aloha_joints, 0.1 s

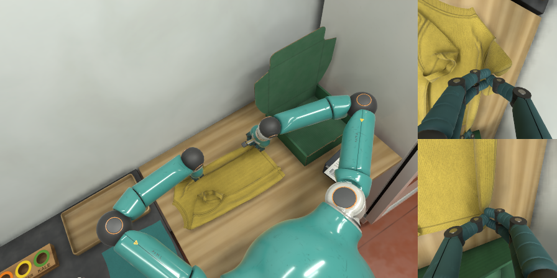R joints 112 83 -77 127 -104 75 -105, 516 -214 63, 41 1 -91, 91 -2 41, 0, tips 0 -5 144, 12 2 146, -12 4 146. L joints 137 57 -92 112 -90 77 91, 527 65 120, 36 0 -93, 93 11 36, 0, tips 0 6 145, 12 -2 146, -12 -4 146. Torso joints 366. Base. Camera -66 184 1189, 52 -19 -83, -54 -83 -15
[2.396, 1.000, -1.600, 1.949, -1.577, 1.337, 1.582, 0.00, 0.000, 0.006, 0.145, 0.012, -0.002, 0.146, -0.012, -0.004, 0.146, 1.960, 1.445, -1.350, 2.214, -1.817, 1.310, -1.837, 0.00, 0.000, -0.005, 0.144, 0.012, 0.002, 0.146, -0.012, 0.004, 0.146, 0.366, 0.000, 0.000, 0.000]

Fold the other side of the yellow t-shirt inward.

[2.402, 1.015, -1.606, 2.016, -1.634, 1.331, 1.686, 0.00, 0.000, -0.021, 0.127, 0.012, 0.019, 0.134, -0.012, 0.018, 0.134, 1.952, 1.455, -1.351, 2.250, -1.863, 1.306, -1.804, 0.00, 0.000, 0.022, 0.127, 0.012, -0.019, 0.133, -0.012, -0.018, 0.134, 0.366, 0.000, 0.000, 0.000]
